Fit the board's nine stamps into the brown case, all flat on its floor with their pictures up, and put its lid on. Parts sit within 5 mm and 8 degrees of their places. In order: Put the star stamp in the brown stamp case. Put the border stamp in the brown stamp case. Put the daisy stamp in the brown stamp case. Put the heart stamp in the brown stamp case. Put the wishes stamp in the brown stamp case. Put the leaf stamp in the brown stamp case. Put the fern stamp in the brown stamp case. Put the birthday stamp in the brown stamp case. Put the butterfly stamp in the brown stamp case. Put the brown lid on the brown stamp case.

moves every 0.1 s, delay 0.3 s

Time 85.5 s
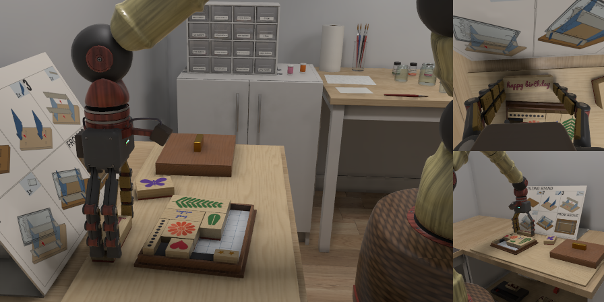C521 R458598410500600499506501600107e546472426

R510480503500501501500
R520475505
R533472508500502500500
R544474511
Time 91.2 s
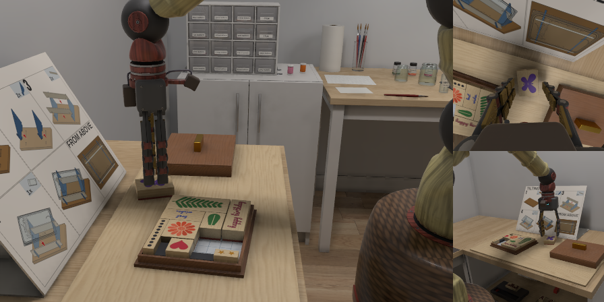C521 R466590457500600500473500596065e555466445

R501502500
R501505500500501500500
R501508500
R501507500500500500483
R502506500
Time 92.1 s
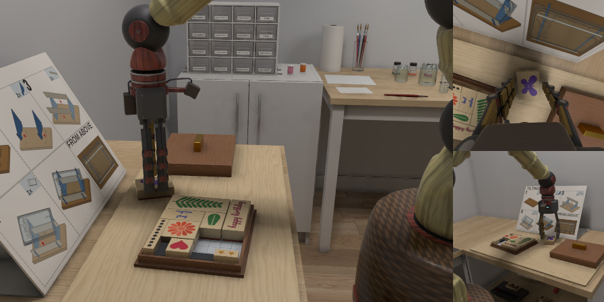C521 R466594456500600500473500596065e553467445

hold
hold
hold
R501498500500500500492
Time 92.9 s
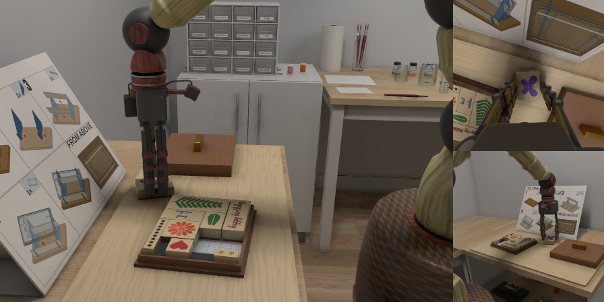C521 R466595456500600500473500596053e553468445

R502488499500501501500
R506480492500502501500
R512475483500504500500
R519473472500506500500
R524475463500508499500
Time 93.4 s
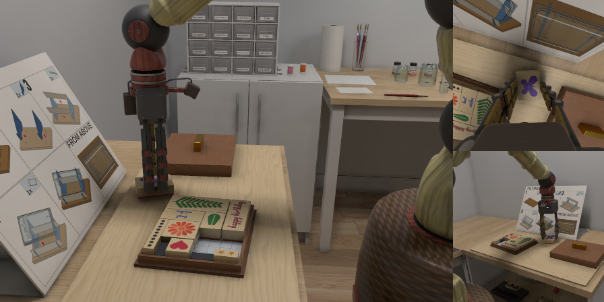C521 R466593456500600500473500596053e554467445

R528481458500509499500
R528488456499510499500
R529495456499510500500
R529498456499510500500
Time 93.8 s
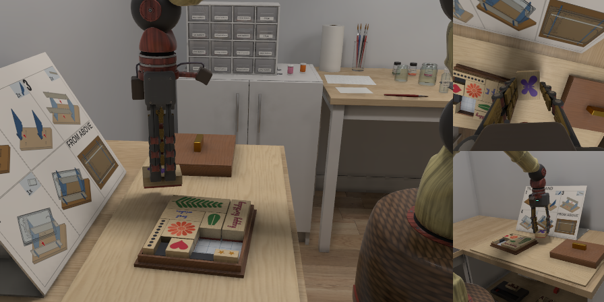C521 R473583446499600501481499598053e564461440

R529499456499510500500
R528499456499510499500
R528502457499510499500
R526505460499509500500
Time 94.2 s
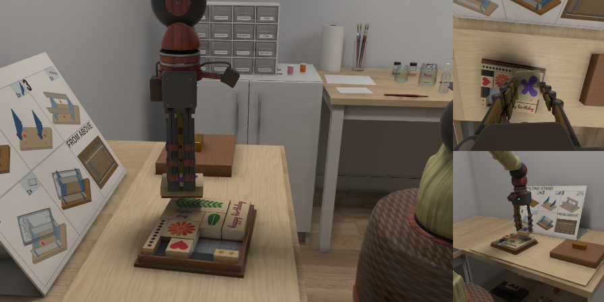C521 R484581428499600501495499600053e574457434

R521508468499507500500
R515508478499505500500
R508507489
R504504497
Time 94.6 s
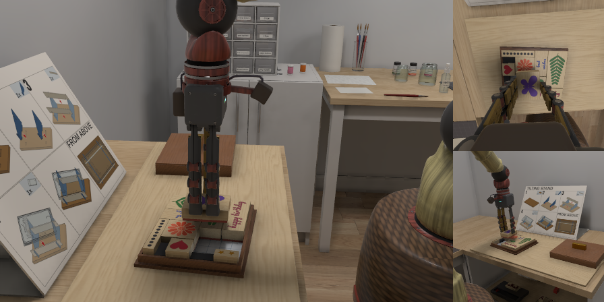C521 R495582410499600501509499600053e581455430

R501502500
R501500501499500500500
hold
hold
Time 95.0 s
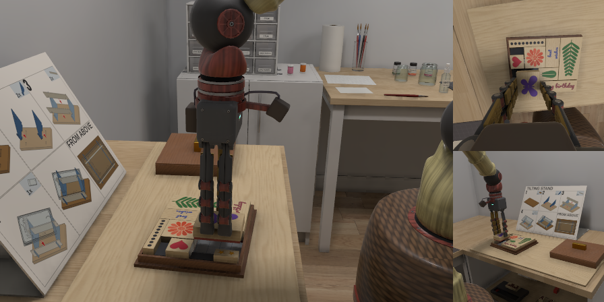C521 R499585404500600501513499599053e582456429

R501500500500501500500
R501502500
R500504501
R500505501
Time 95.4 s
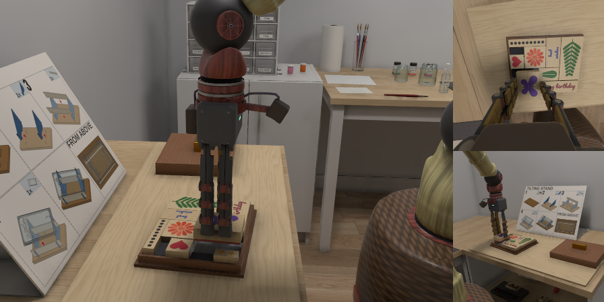C521 R499586404500600500513500599053e582456429

R500506502
R500506502
R500506502
R500505501
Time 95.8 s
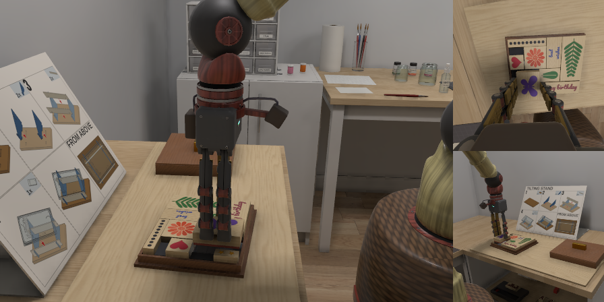C521 R499588404500600500514500599053e580456428

R501504500
R502502500
R502501500
R501500500500500500510
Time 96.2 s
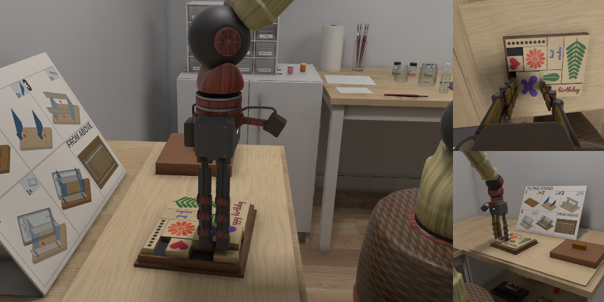C521 R499591404500600500514500599053e578457428

R501500501500500500507
hold
hold
hold
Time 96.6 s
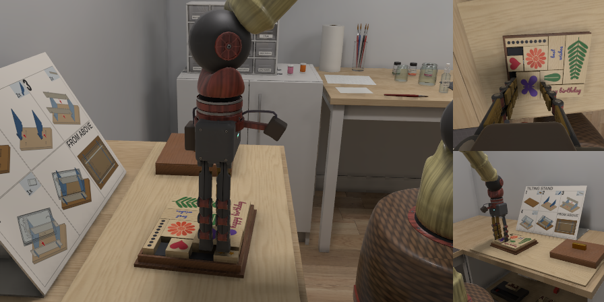C521 R499592404500600500514500599053e578457428

hold
hold
hold
R501495504
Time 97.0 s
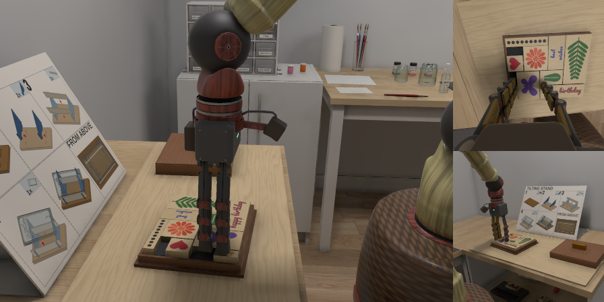C521 R499592404500600500514500599060e578458428

R500490509500500501500
R498482521500500503500
R498477533500499504513
R497476545500499505500
R496480550501499506500
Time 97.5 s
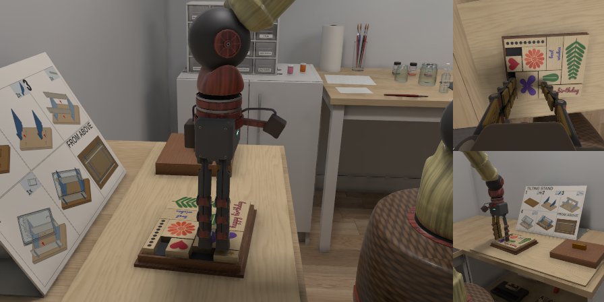C521 R499591405500600500514500599060e579457428

R494486552502499506500
R494493552502498506500
R494497553502499506500
R495498554502499506500
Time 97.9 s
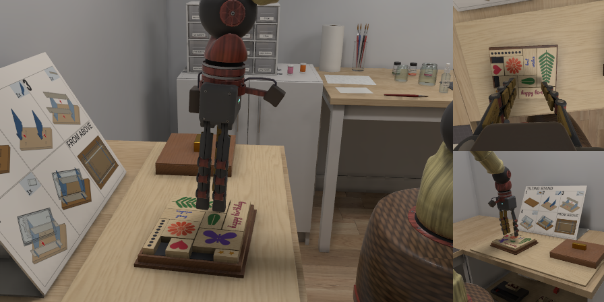C521 R497582421493600500513501599060e588454434

R495498553502499506500
R495499553502498506500
R495499553502498506500
R495499553501499506500
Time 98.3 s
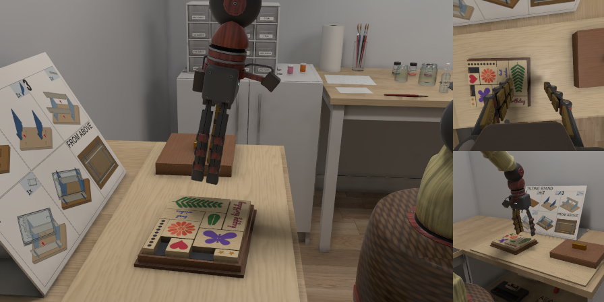C521 R494581443484599501511501599073e591454438

R494499553501499506500
R494499553502499507500
R495499553502499507500
R495499553502499506500
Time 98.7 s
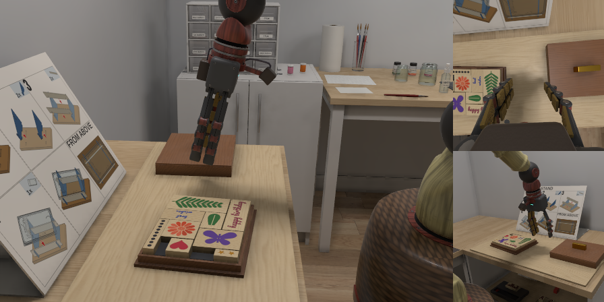C521 R491580464476597501509501600073e591454442

R495500551502499506500
R494502548502499506500
R496504537
R498505526501499503500
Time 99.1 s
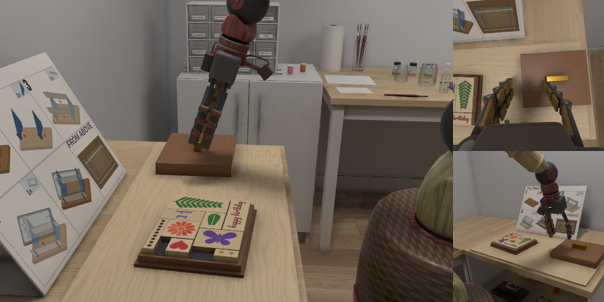C521 R488580485468595501507501600073e588455448

R499504513
R501503504
R501500500
hold
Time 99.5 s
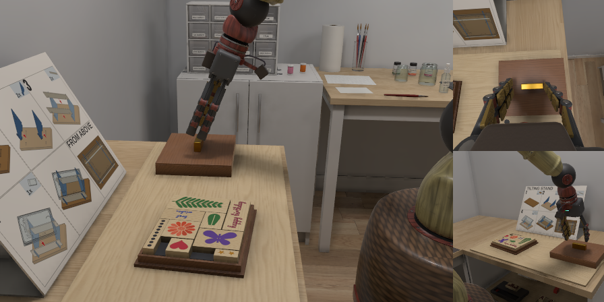C521 R486582501462593501505501600073e584458454

hold
hold
hold
R501499498
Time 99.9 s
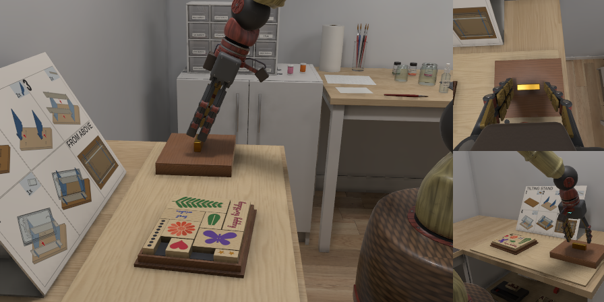C521 R486583502461592502505500600073e584458455

hold
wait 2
R501501500
R501504500501501500500
R501507500
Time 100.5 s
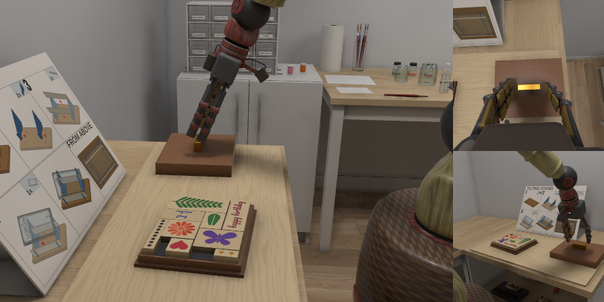C521 R486583502461592502505500600073e584458454

R501509499
R501509499
R501508499500500500481
R501505500
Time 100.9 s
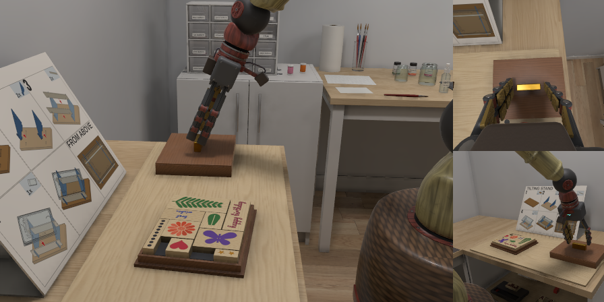C521 R486586502462592503506499600073e583458455

R501503500
hold
hold
R501498499500500500481
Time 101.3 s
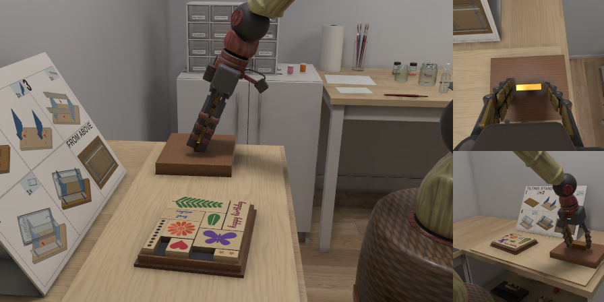C521 R486589502462592503506499600073e581460456

hold
hold
hold
hold
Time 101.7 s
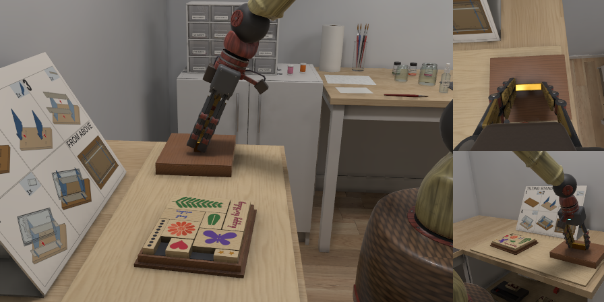C521 R486590502462592503506499600060e581460456

R501499499500500501490
hold
hold
R501494496500500500500
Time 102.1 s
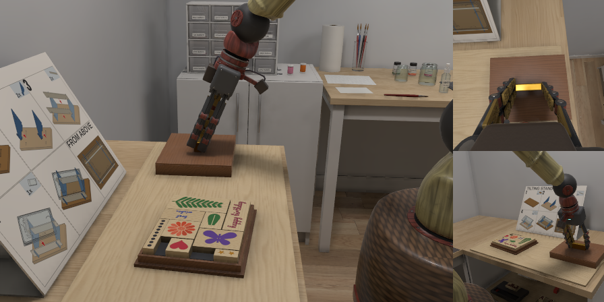C521 R486590502462592503506499600059e581460456

R501489491
R502481480
R503475468
R504474457500501500500
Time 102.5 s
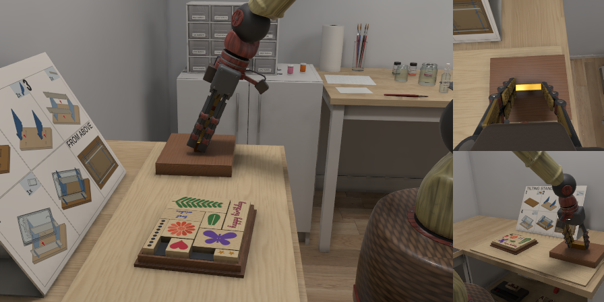C521 R486589501461592503506500600059e581459456

R504477451
R504485448499501500500
R504491448499501500500
R505497448499501500500
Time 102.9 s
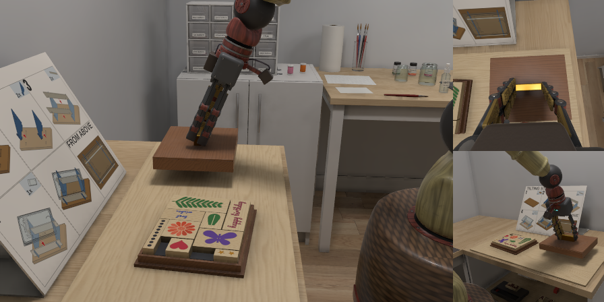C521 R487580487461592504507499600059e589456448

R504498449499501500500
R504498449499501500500
R504498449499501500500
R504498449498501501500
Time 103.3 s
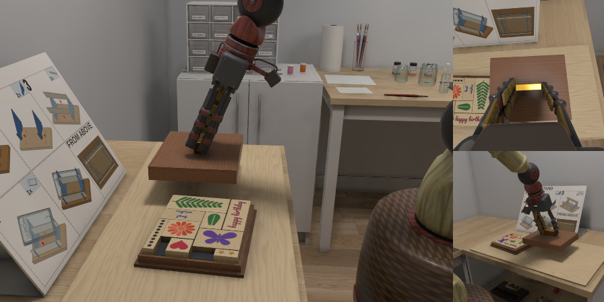C521 R489578466461592505509499600059e597453441

R505499449498501500500
R504499449499501500500
R504499449499501500500
R504500451
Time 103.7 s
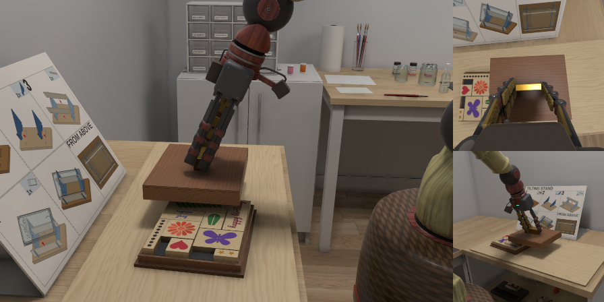C521 R491578445461592505511499599059e602453438

R504501454499501500500
R503503464
R502505474
R502505487498500500500
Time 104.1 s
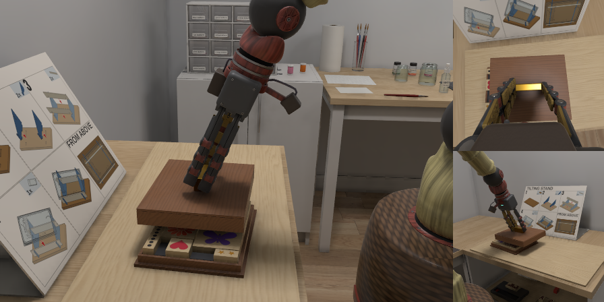C521 R493578425461592506513499599059e603453436

hold
R501500500
R501499501
hold
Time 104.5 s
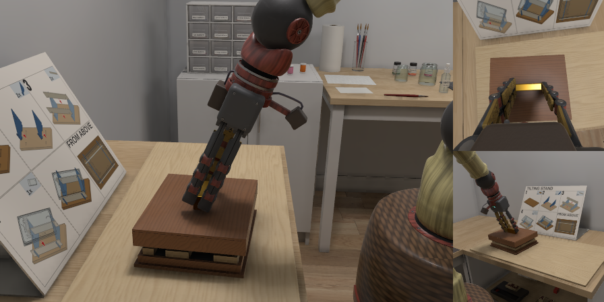C521 R493580416461592505514500599059e601454435

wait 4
R501498502
hold
hold
hold
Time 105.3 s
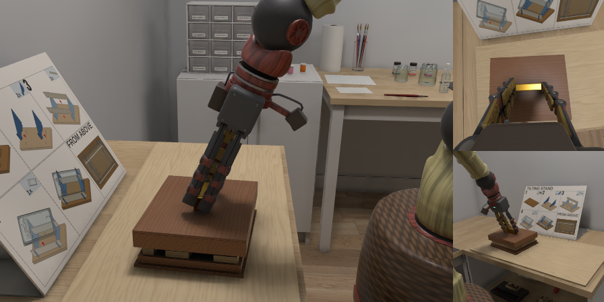C521 R493581416461592505514500599059e600454435

R501499501501500500500
R501502501501501500500
R501504501
R501506501
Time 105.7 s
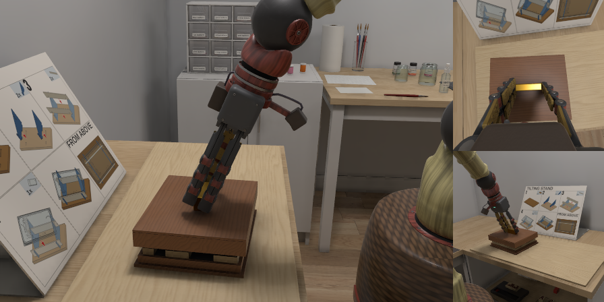C521 R493581416461592505514500599059e600454435

R501506501
R501507501
R501506500
R501506500
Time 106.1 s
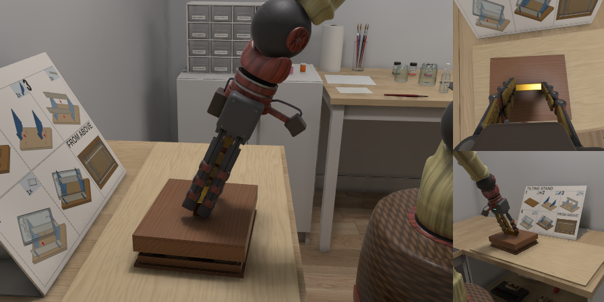C521 R493583416462592506514500599059e599454434

R502506501
R501505501
R501503501
R501502501
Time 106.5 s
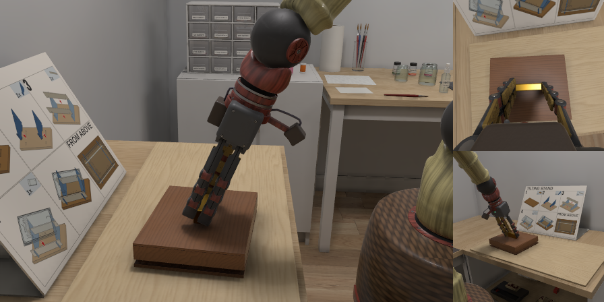C521 R493587416462592506515500599059e597455434

R501502501
hold
hold
R501501501500500500510
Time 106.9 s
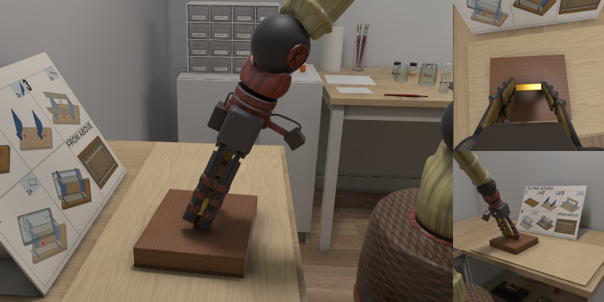C521 R493588416462592506514499599059e595456433

R501500501500500500509
R501499501
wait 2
R502497501500500501522
R502493501
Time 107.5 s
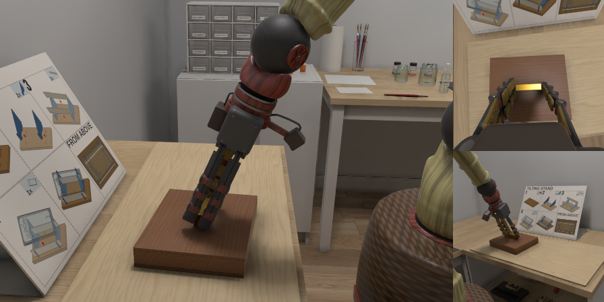C521 R493588416462592506514499599062e595456433

R502488501
R504479501
R507471501
R515463503
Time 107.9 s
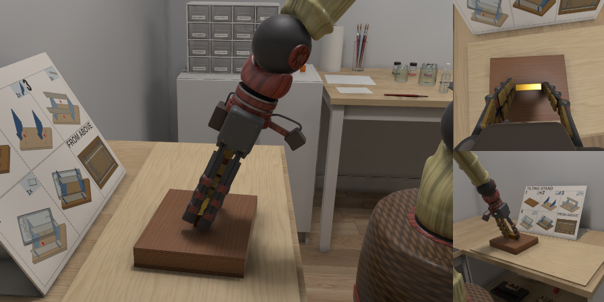C521 R493588416461592506514499599069e596455434

R522459504
R529459506
R532462506
R531468506
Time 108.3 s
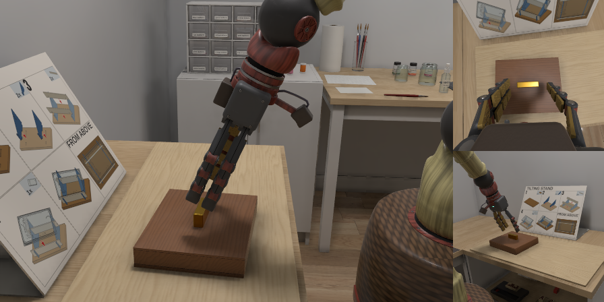C521 R496577416461592506514499599089e605453436

R527475505
R519483504
R512490503
R505495502
